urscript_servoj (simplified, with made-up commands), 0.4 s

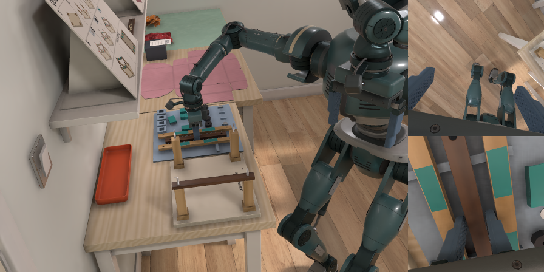R joints 74 92 -89 110 85 -75 54, 342 -465 24, 0 0 -100, -57 -82 0, 28. L joints 145 33 -120 79 -48 103 -141, 450 214 398, 0 0 -100, 0 -100 0, 110. Torso joints 337. Base. Camera 1086 547 840, -51 -66 -55, -76 65 -8
right: servoj([1.2939, 1.5986, -1.5614, 1.9129, 1.4883, -1.3157, 0.9348])
right: rq_move(191)
left: servoj([2.5221, 0.5767, -2.0910, 1.3783, -0.8381, 1.7967, -2.4654])
left: rq_move(0)
set_torso([0.337])
set_base([0.000, 0.000, 0.0000])

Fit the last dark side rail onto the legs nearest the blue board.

right: rq_move(255)
set_base([0.000, 0.000, -0.0001])
